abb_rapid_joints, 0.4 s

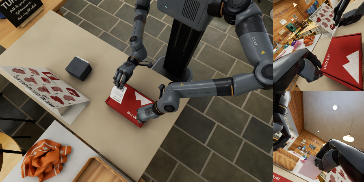R joints -9 15 -29 123 121 29 -110, 554 -50 1004, 84 14 -53, 54 -5 84, 0, tips 17 41 122, 24 51 124, 6 53 124, -13 49 119. L joints 66 67 -87 109 57 -33 36, 594 136 956, 0 0 -100, -79 61 0, 5, tips 17 -36 123, 24 -58 124, 6 -58 124, -14 -58 121. Torso joints 740. Base. Camera 752 246 1821, -26 -24 -93, -61 79 -4
T_ROB_R: MoveAbsJ [-9.0,15.5,-28.9,122.5,121.4,29.1,-110.2], vmax, fine, tool0;
T_ROB_R: g_MoveTo 0.0;
T_ROB_R: Set_thumb [16.5,41.0,122.2];
T_ROB_R: Set_index [23.8,51.2,124.4];
T_ROB_R: Set_middle [5.6,53.3,124.1];
T_ROB_R: Set_ring [-12.7,48.6,119.5];
T_ROB_L: MoveAbsJ [66.0,66.9,-87.2,109.1,56.7,-32.8,35.7], vmax, fine, tool0;
T_ROB_L: g_MoveTo 5.1;
T_ROB_L: Set_thumb [16.8,-36.1,123.4];
T_ROB_L: Set_index [24.5,-58.0,124.3];
T_ROB_L: Set_middle [5.6,-57.5,124.3];
T_ROB_L: Set_ring [-13.5,-57.8,121.1];
Set_torso [740.0];
Set_base [0.0,0.0,0.0];

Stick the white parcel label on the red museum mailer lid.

T_ROB_R: MoveAbsJ [-6.7,13.2,-34.0,120.5,118.1,30.5,-112.8], vmax, fine, tool0;
T_ROB_R: Set_thumb [20.7,63.0,112.1];
T_ROB_R: Set_index [23.0,35.1,116.6];
T_ROB_R: Set_middle [5.6,44.5,119.4];
T_ROB_R: Set_ring [-13.1,48.6,118.7];
T_ROB_L: MoveAbsJ [66.0,66.8,-87.1,109.1,56.6,-32.8,35.8], vmax, fine, tool0;
T_ROB_L: g_MoveTo 4.7;
T_ROB_L: Set_thumb [16.7,-35.8,123.1];
T_ROB_L: Set_index [24.3,-58.0,124.3];
T_ROB_L: Set_middle [5.6,-57.7,124.7];
T_ROB_L: Set_ring [-13.9,-57.7,121.2];
